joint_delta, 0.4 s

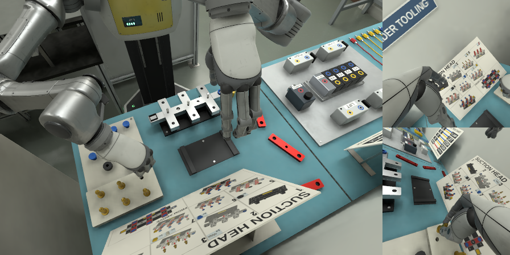R joints 65 49 -50 107 75 -68 12, 674 -99 91, 0 0 -100, 57 82 0, 0, tips 17 40 134, 17 63 134, 7 49 68, -11 46 61. L joints 85 36 -37 99 57 -112 62, 694 91 326, 0 0 -100, -100 0 0, 104, tips 9 10 133, 25 -112 135, 7 -113 135, -11 -113 131. Torso joints 630. Base. Camera 911 -21 642, -50 13 -86, 25 97 0

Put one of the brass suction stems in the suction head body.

R536442475567441461634500t501513495i502488495m500500500r500500500 B500500500
